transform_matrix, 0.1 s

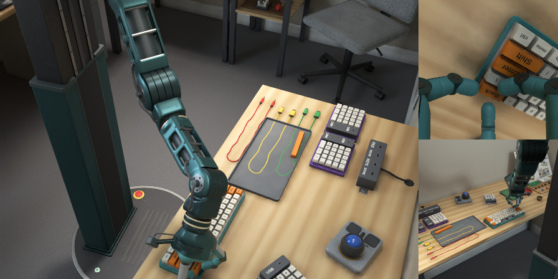R 399 -398 833, 0 1 -100, 15 99 0, 27, tips 0 -22 136, 19 11 137, -19 11 136. Base. Camera 602 -924 1784, -22 69 -69, 95 30 0
matrix: -0.988 0.153 -0.001 0.399 0.153 0.988 0.005 -0.398 0.002 0.005 -1.000 0.833; gripper: 0.027; thumb: 0.000 -0.022 0.136; index: 0.019 0.011 0.137; middle: -0.019 0.011 0.136
base: 0.000 0.000 0.000

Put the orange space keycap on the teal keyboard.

matrix: -0.988 0.153 0.000 0.399 0.153 0.988 0.001 -0.397 0.000 0.001 -1.000 0.841; gripper: 0.028; index: 0.020 0.011 0.137; middle: -0.020 0.011 0.136
